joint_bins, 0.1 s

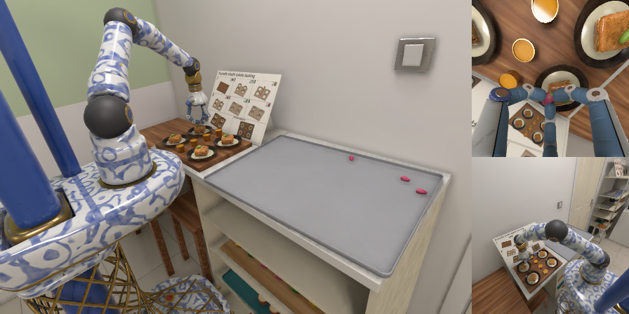R joints -55 46 -33 90 29 53 -82, 492 275 79, -1 -1 -100, -8 100 -1, 12, tips 0 -16 132, 11 6 133, -12 6 133. Torso joints 587. Base. Camera -90 -699 460, 55 70 -46, 75 -65 -11

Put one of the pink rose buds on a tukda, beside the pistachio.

127 130 130 127 128 125 127 0 128 128 128 128 128 128 128 128 128 128 128 128 128
